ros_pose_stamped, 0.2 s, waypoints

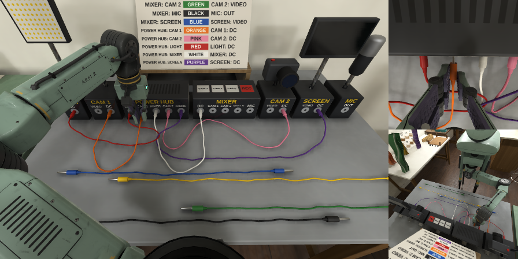R 730 185 880, 5 1 -100, 1 -100 0, 11. Base. Head 0 46. Camera 236 0 1323, 70 0 -72, 0 -100 0
pose: {position: {x: 0.7297, y: 0.1851, z: 0.8802}, orientation: {x: -1.000, y: -0.005, z: -0.024, w: 0.003}}
gripper: {position: 0.0105}
base: {forward: 0.0000, left: 0.0000, turn_left: 0.000}
head: {pan: -0.001, tilt: 0.801}

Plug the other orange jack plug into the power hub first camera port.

pose: {position: {x: 0.7343, y: 0.1850, z: 0.8802}, orientation: {x: -1.000, y: -0.009, z: -0.024, w: -0.002}}
gripper: {position: 0.0000}
head: {pan: -0.002, tilt: 0.799}
